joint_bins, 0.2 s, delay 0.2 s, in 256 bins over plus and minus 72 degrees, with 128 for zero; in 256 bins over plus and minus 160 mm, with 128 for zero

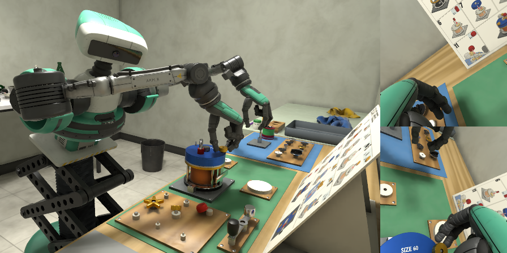R joints 126 32 -89 88 98 -62 5, 632 -11 117, 1 -1 -100, 61 79 -1, 23, tips 15 28 125, 24 65 125, 6 66 125, -10 41 65, -22 40 58. L joints 138 58 -99 103 77 -75 52, 637 235 132, 0 0 -100, -100 -9 0, 29, tips 15 -24 124, 24 -69 125, 6 -69 125, -10 -40 66, -22 -40 59. Torso joints 68. Base. Camera 923 -683 356, -49 83 -25, 85 52 5

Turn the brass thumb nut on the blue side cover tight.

124 114 135 101 140 104 82 57 128 131 128 128 126 128 128 126 128 128 128 128 128 127 128 128 128 128 128 128 128 128 78 128 128 128 128 128 128 128 128 128 128 128 128 128 128 128 129 128 128 128
